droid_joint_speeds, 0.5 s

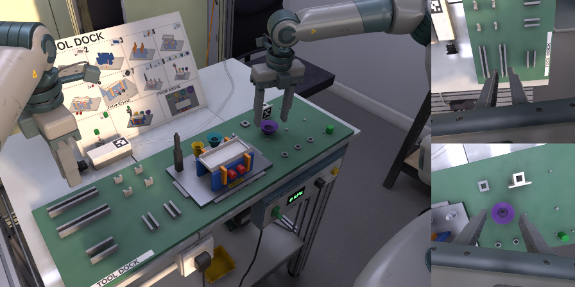R joints 133 33 -121 100 -56 81 74, 575 -190 924, 0 0 -100, -33 -94 0, 70. L joints 137 45 -117 88 -59 99 -48, 584 345 1015, 0 0 -100, -100 -8 0, 22. Torso joints 461. Base. Camera 60 400 1485, 60 -46 -65, -60 -80 2

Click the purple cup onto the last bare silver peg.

[-0.05, 0.00, -0.02, 0.04, -0.05, -0.06, 0.03, 0.46, 0.00, 0.00, 0.00, 0.00, 0.00, 0.00, 0.00, 0.83, 0.000, 0.000, 0.000, 0.000]
